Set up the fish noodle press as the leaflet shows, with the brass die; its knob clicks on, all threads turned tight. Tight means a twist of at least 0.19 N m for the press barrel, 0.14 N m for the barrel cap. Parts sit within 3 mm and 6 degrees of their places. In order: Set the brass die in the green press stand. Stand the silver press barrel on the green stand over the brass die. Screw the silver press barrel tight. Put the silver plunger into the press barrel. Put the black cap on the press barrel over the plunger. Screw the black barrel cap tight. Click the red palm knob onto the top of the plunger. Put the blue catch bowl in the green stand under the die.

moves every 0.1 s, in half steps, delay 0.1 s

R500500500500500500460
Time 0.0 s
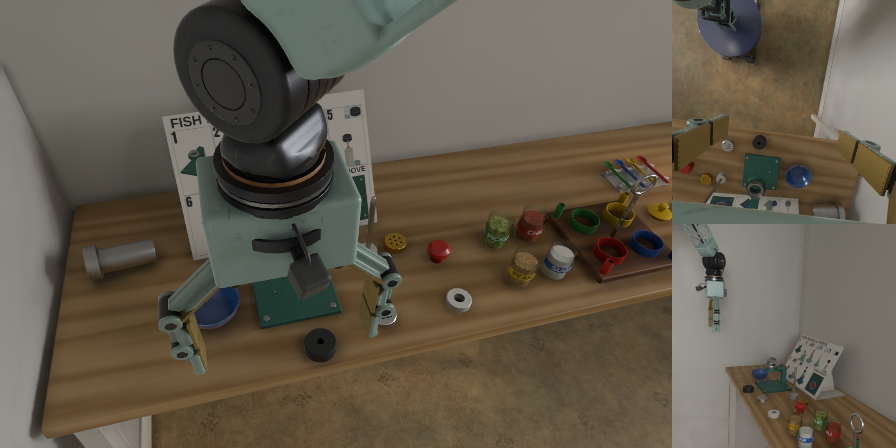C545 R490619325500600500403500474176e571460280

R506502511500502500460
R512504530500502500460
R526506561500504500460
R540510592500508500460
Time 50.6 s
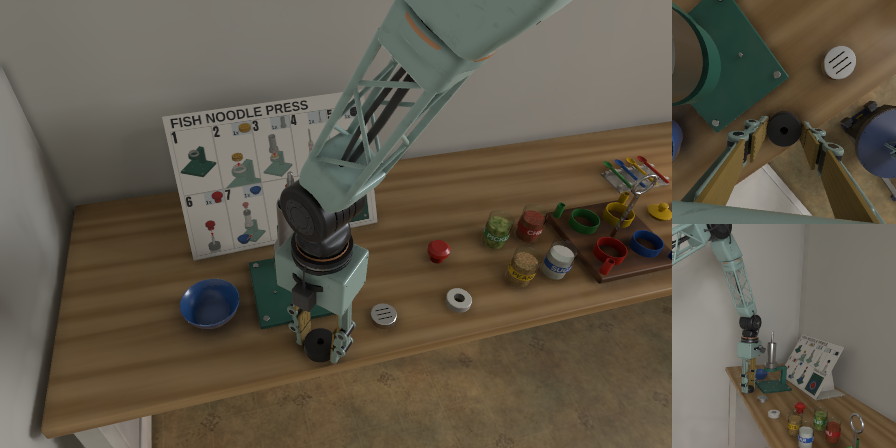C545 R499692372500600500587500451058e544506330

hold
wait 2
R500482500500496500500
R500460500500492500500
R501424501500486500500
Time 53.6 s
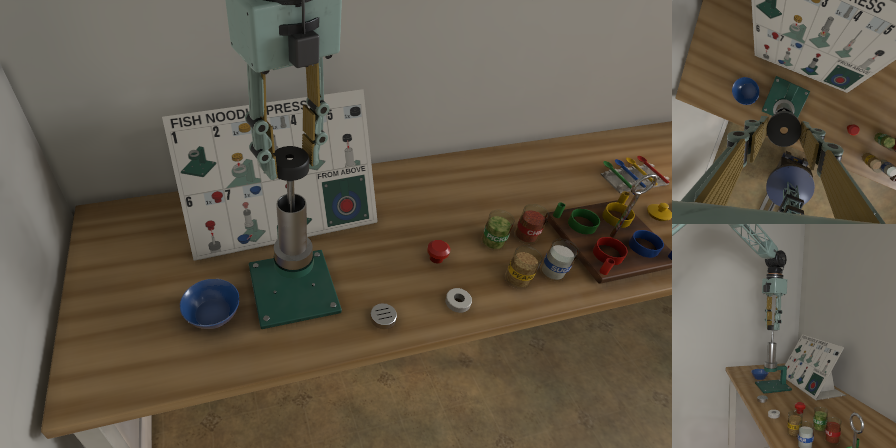C545 R486610401500600500586500552058e563484322

R499540501
R500538500
R500538500
R501540499
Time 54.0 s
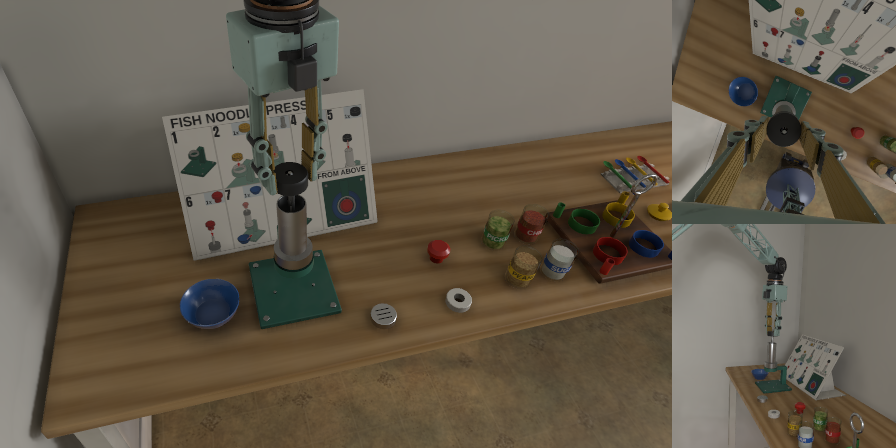C545 R485620402500600500586500552058e561487324

R500542500
R500540500
R500532500
R500524500
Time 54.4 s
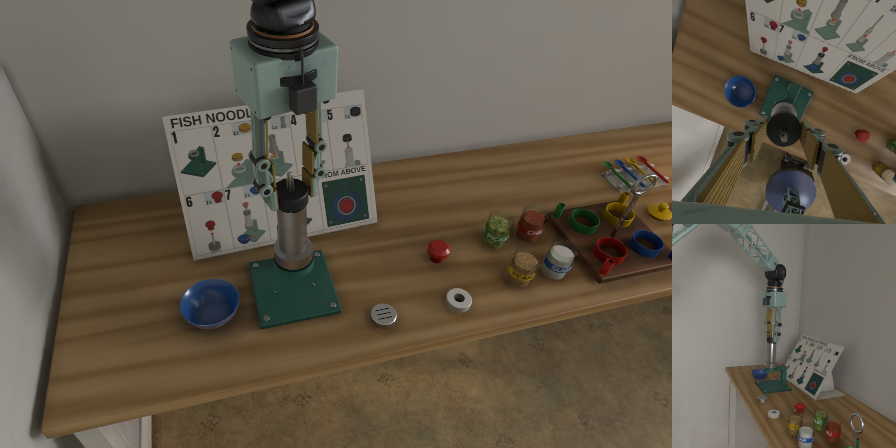C545 R486627402500600500586500552058e559489326

R500516500
hold
hold
hold
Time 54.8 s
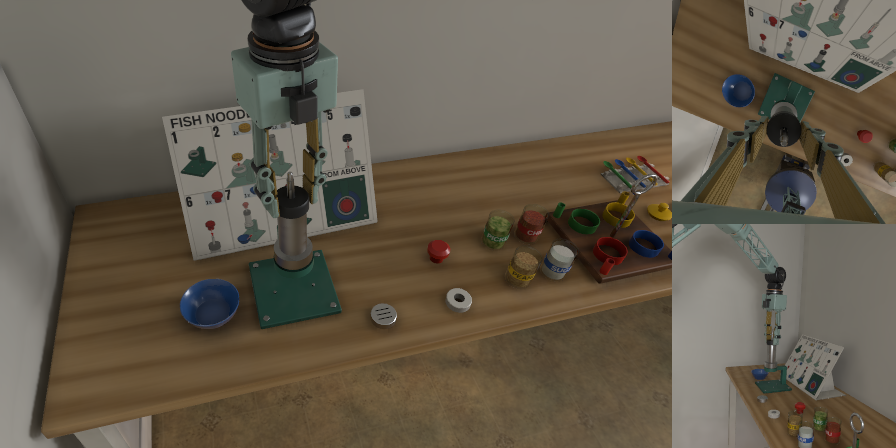C545 R486630401500600500586500552058e558491327

R497502503501534501500
R499502501501568501500
R497502503500588500500
R497502503500588500500
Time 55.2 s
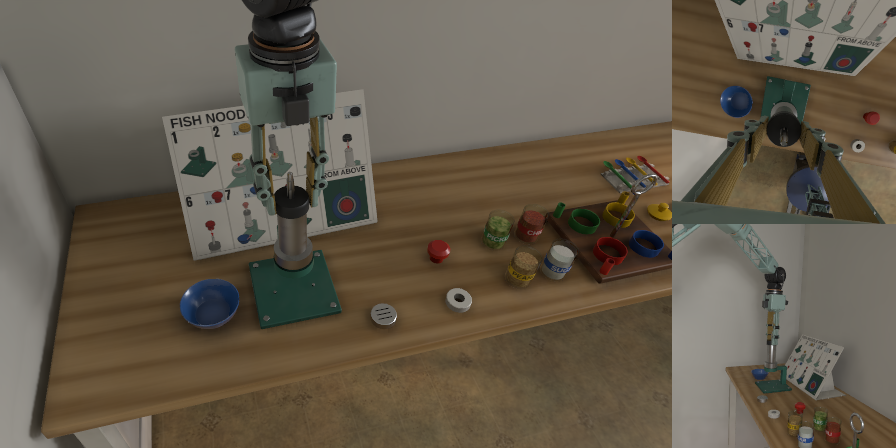C545 R486630401500600500597500524058e558491327

R497502503501588501500
R499502501503588500500
R497502503500588500500
R497502503500590500500
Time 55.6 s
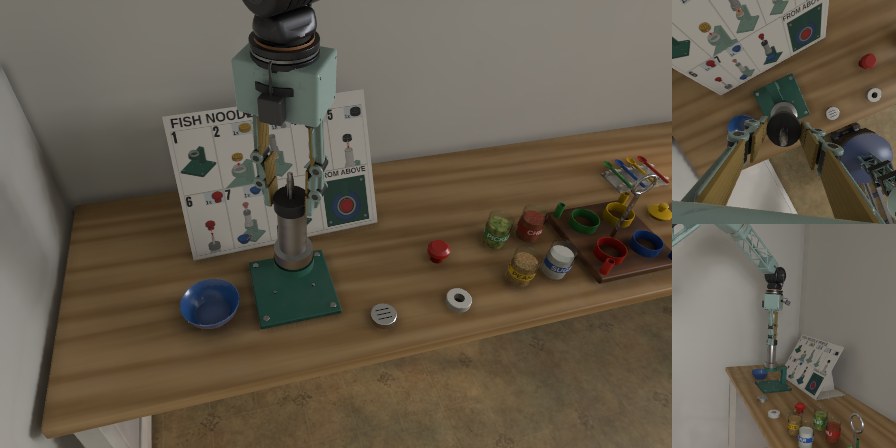C545 R486631401500600500593500463058e558490327

R497502503500590500500
R497502503501588499500
R497502503500588500500
R497502503500588500500
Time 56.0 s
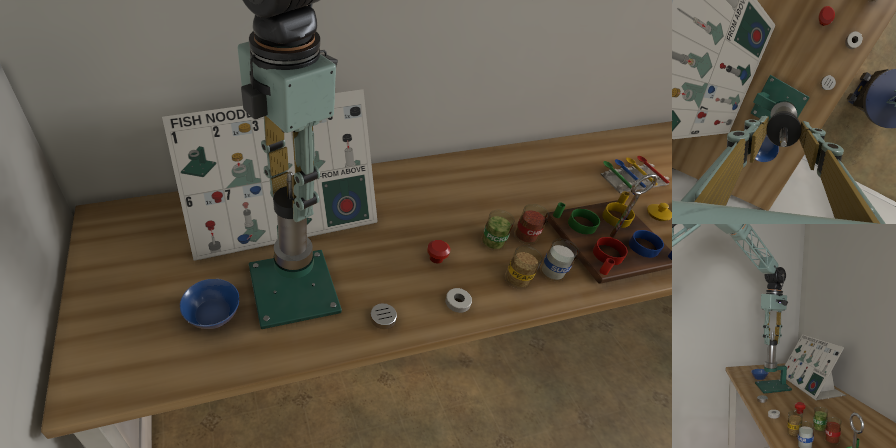C545 R486631401500600500553500415058e558490327

R497502503500588500500
R497502503500588500500
R497502503500590500500
R497502503500590500500
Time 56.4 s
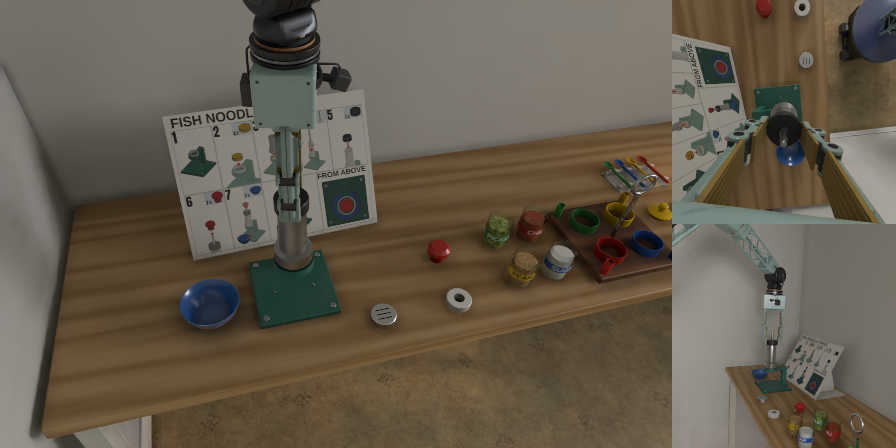C545 R486631401500600500493500400058e558490327

R497502503500588500500
R497502503500588500500
R497502503500588500500
R497502503500590500500
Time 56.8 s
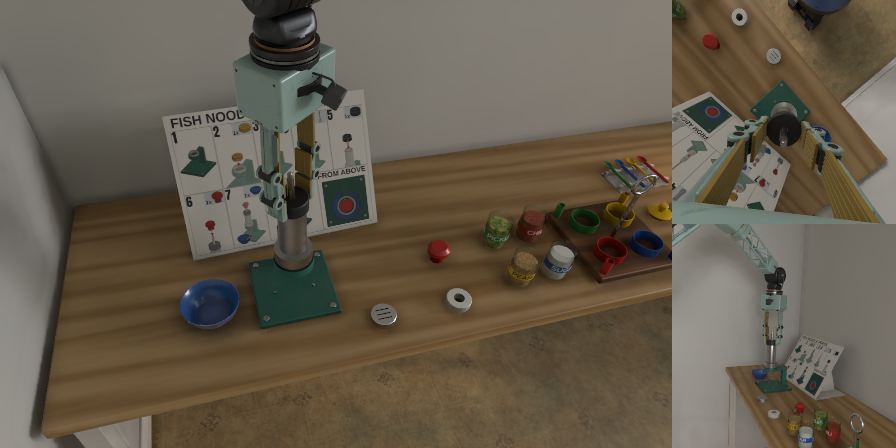C545 R486631401500600500436500423058e558490327

R497502503500590500500
R497502503500588500500
R497502503500588500500
R497502503500588500500
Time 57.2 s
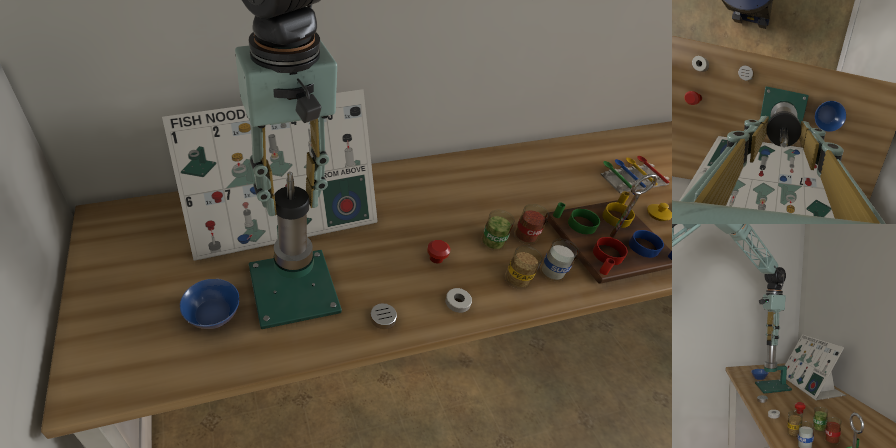C545 R486631401500600500403500475058e558491327

R497502503500588500500
R497502503500588500500
R497502503500590500500
R497502503500590500500
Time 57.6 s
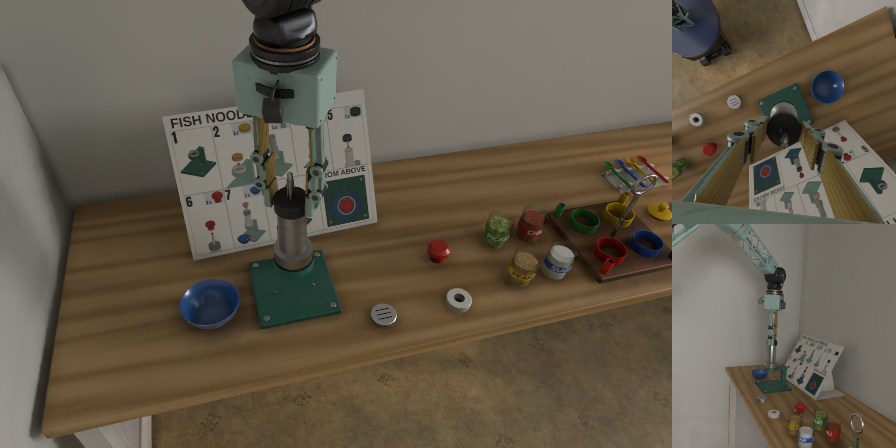C545 R486631401500600500404500529058e558491327

R497502503500588500500
R497502503500588500500
R497502503500588500500
R497502503500590500500
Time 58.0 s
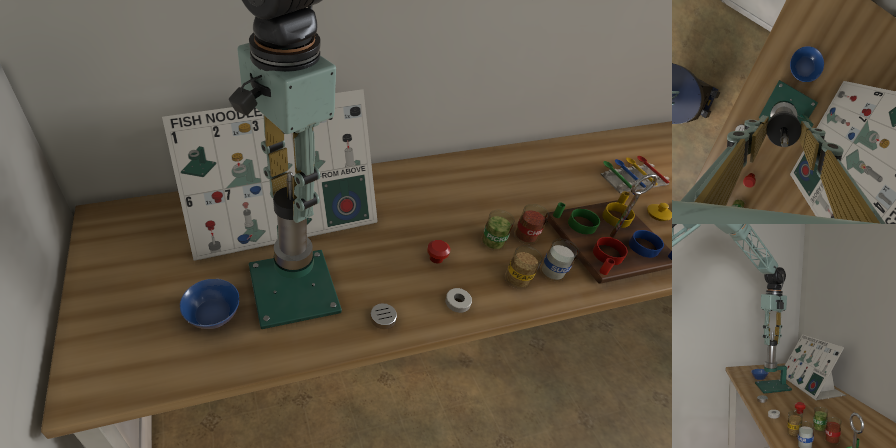C545 R486631401500600500446500584058e558490327

R497502503500588500500
R497502503500588500500
R497502503500588500500
R497502503500590500500
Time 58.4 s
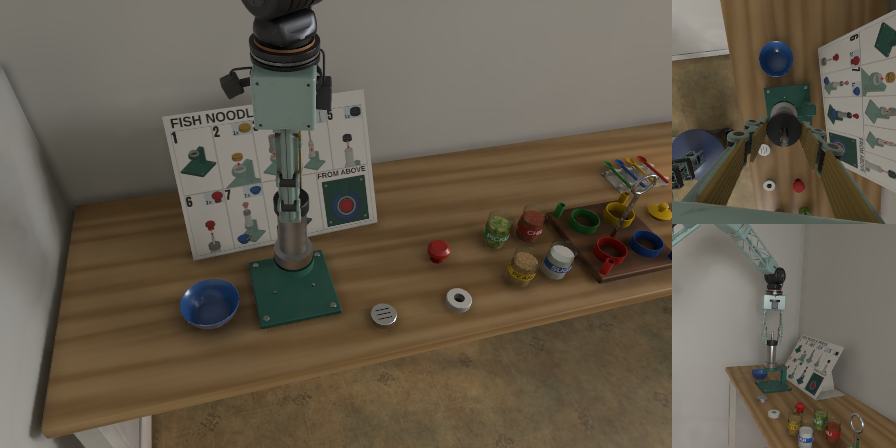C545 R486631401500600500506500600058e558490327

R497502503500588500500
R497502503500566500500
R497502503500534500500
hold
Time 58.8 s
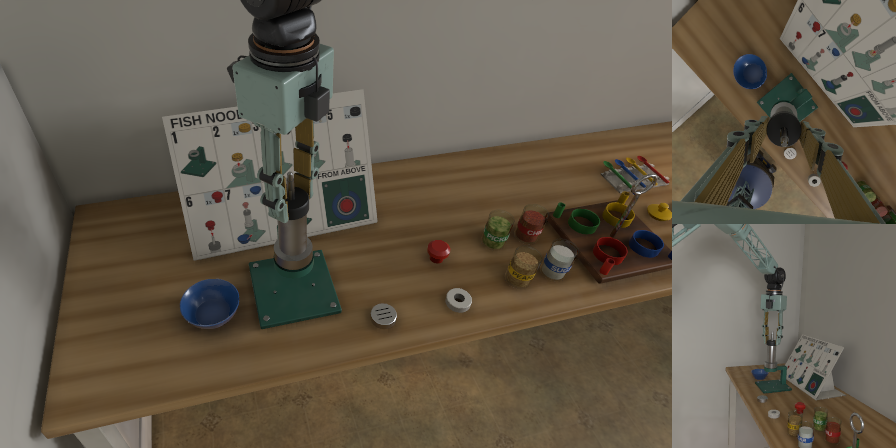C545 R486631401500600500555500583058e558491327

hold
R499502504500500500513
hold
hold
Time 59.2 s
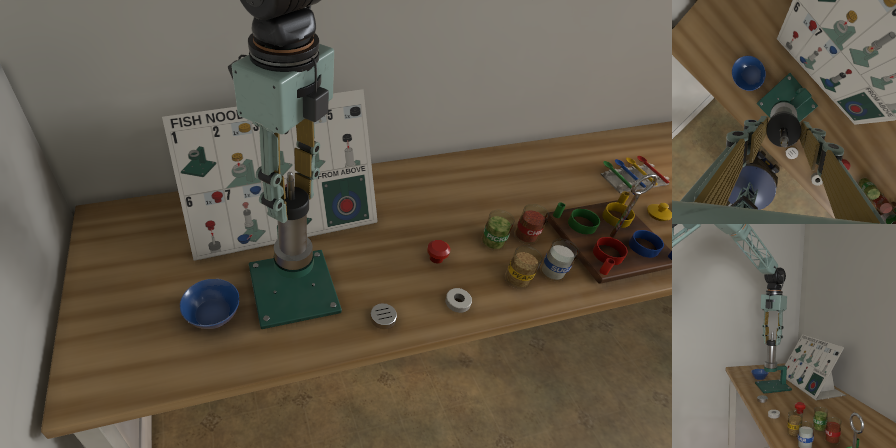C545 R486631402500600500556500583064e558491327

R500498500
hold
R499500499500478500500
R500500500500446500500
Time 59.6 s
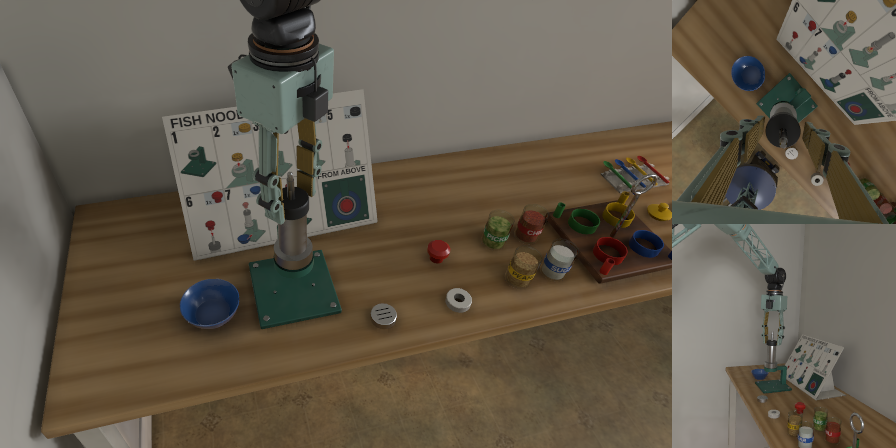C545 R486631402500600500556500583071e558491327

R500500500500422500500
R500498500499416501500
R500500500499414501500
R500500500500414500500
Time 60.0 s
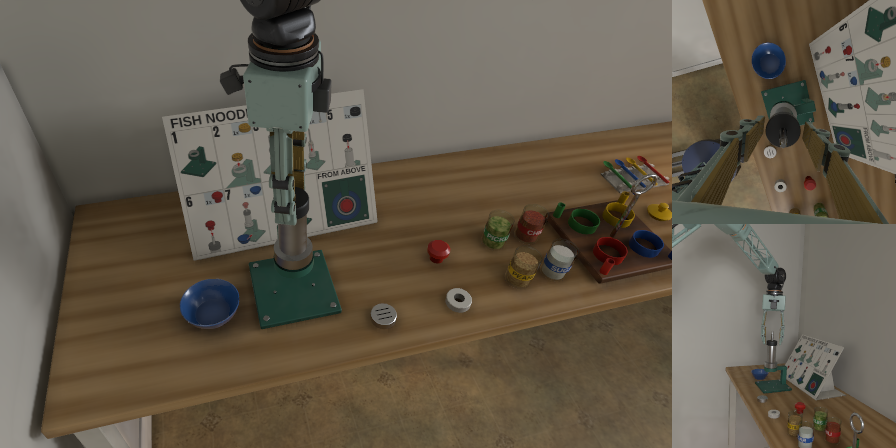C545 R485631402500600500505500600071e558491327

R500500500500414500500
R499500499500414500500
R501500501500416500500
R500500500500416500500
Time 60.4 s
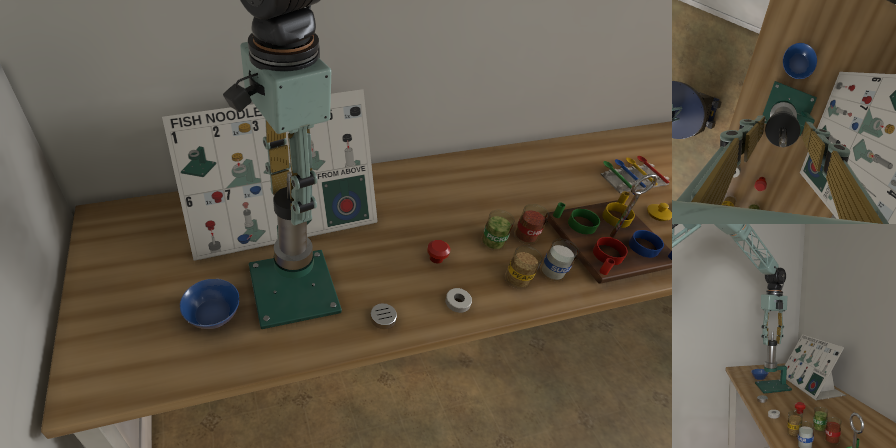C545 R486631402500600500446500584071e558491327

R500500500500414500500
R500500500500414500500
R500500500500414500500
R500500500500416500500
